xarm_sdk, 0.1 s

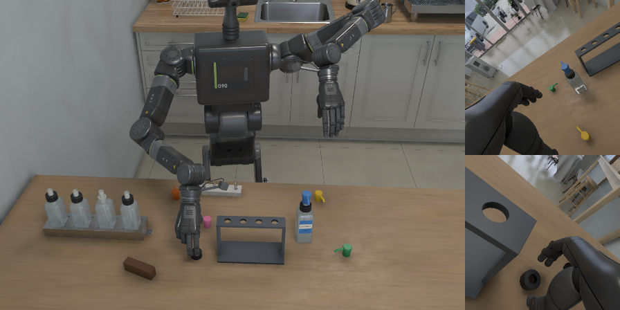R 653 -161 922, 0 1 -100, 99 -15 0, 56, tips 15 11 124, 24 83 125, 6 83 125, -10 40 66, -21 39 59. L 408 277 1186, 0 0 -100, -100 0 0, 96, tips 15 12 123, 21 -106 124, 4 -106 125, -13 -107 122, -28 -104 102. Base. Camera 1732 -91 2014, -82 4 -57, 6 100 -2
right.set_servo_cartesian([652.5, -161.2, 921.6, -179.9, -0.3, 81.3])
right.set_gripper_position(499)
right.move_thumb(14.6, 11.3, 124.1)
right.move_index(24.0, 82.5, 125.4)
right.move_middle(6.1, 82.8, 125.4)
right.move_ring(-9.8, 40.4, 65.8)
right.move_little(-21.2, 38.6, 59.4)
left.set_servo_cartesian([407.6, 276.9, 1186.3, 179.9, -0.1, -89.9])
left.set_gripper_position(850)
left.move_thumb(15.0, 12.0, 123.1)
left.move_index(21.1, -105.6, 124.2)
left.move_middle(4.0, -106.2, 125.3)
left.move_ring(-12.6, -106.9, 121.5)
left.move_little(-28.2, -104.4, 102.2)
base.move(0.0, 0.0, 0.0)

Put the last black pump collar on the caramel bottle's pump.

right.set_servo_cartesian([655.3, -162.3, 914.0, -179.9, -0.2, 81.3])
right.set_gripper_position(419)
right.move_thumb(14.7, 16.3, 124.1)
right.move_index(24.0, 77.5, 125.4)
right.move_middle(6.1, 77.8, 125.4)
right.move_ring(-9.9, 40.3, 65.5)
right.move_little(-21.6, 38.8, 58.8)
left.set_servo_cartesian([407.6, 277.0, 1186.3, 179.9, -0.1, -89.9])
base.move(-0.1, 0.0, 0.0)
